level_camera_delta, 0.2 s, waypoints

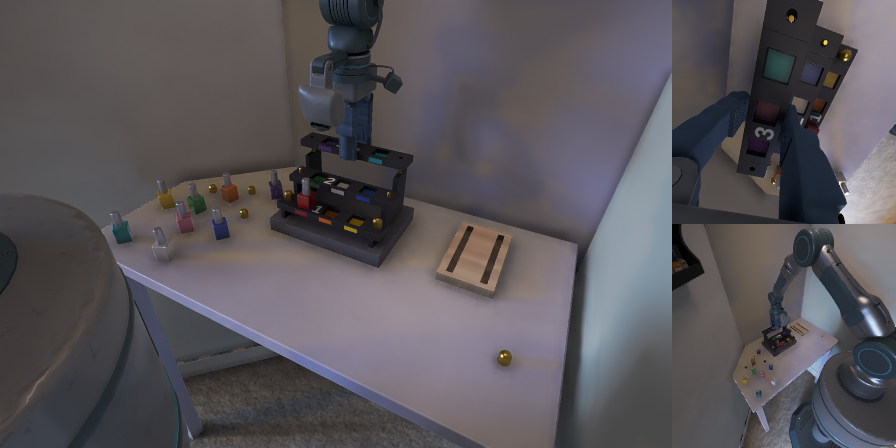R 22 325 672, 0 100 0, -49 0 -87, 43. Camera 475, -1 59 81, 100 1 0

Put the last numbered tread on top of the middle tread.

R500505500500500500490
